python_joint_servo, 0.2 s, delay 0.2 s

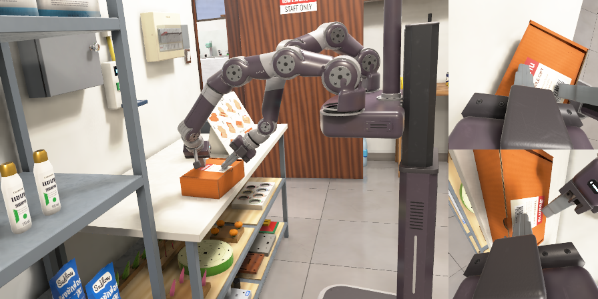R joints -39 49 44 72 29 -37 -99, 520 99 868, 73 22 -64, 62 18 76, 0. L joints 7 74 10 58 -119 -49 54, 613 105 874, 20 -64 -74, -96 -29 -1, 0. Torso joints 780. Base. Camera -172 1415 1339, 45 -85 -27, -89 -44 -9
right.servo_j([-0.680, 0.848, 0.775, 1.259, 0.512, -0.638, -1.735])
right.gripper.move(0.000)
left.servo_j([0.114, 1.286, 0.173, 1.009, -2.075, -0.847, 0.939])
left.gripper.move(0.000)
torso.move(0.780)
base.move(0.000, 0.000, 0.000)

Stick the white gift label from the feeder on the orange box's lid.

right.servo_j([-0.691, 0.847, 0.783, 1.266, 0.515, -0.646, -1.725])
left.servo_j([0.113, 1.293, 0.171, 1.004, -2.079, -0.846, 0.945])
